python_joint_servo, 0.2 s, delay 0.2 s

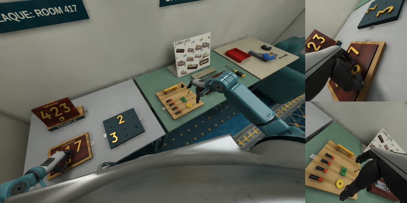R joints -1 49 -3 120 35 -71 26, 412 -355 189, 0 0 -100, 100 0 0, 96, tips 15 -12 123, 21 106 124, 4 106 125. L joints -40 50 6 103 60 -25 -21, 254 417 25, 0 -1 -100, -96 29 0, 14, tips 17 -26 107, 18 -66 108, 6 -44 74. Torso joints 481. Base. Camera 92 -18 677, 55 -14 -82, -25 -97 0
right.servo_j([-0.014, 0.850, -0.057, 2.096, 0.610, -1.242, 0.446])
right.gripper.move(0.096)
right.move_thumb(0.015, -0.012, 0.123)
right.move_index(0.021, 0.106, 0.124)
right.move_middle(0.004, 0.106, 0.125)
left.servo_j([-0.704, 0.866, 0.108, 1.806, 1.055, -0.443, -0.359])
left.gripper.move(0.014)
left.move_thumb(0.017, -0.026, 0.107)
left.move_index(0.018, -0.066, 0.108)
left.move_middle(0.006, -0.044, 0.074)
torso.move(0.481)
base.move(0.000, 0.000, 0.000)

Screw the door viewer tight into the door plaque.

right.servo_j([-0.012, 0.851, -0.057, 2.098, 0.611, -1.245, 0.447])
left.servo_j([-0.576, 1.017, -0.018, 1.652, 1.686, -0.584, -1.178])
left.gripper.move(0.000)
left.move_thumb(0.018, -0.033, 0.104)
left.move_index(0.019, -0.058, 0.105)
left.move_middle(0.006, -0.044, 0.068)
torso.move(0.480)
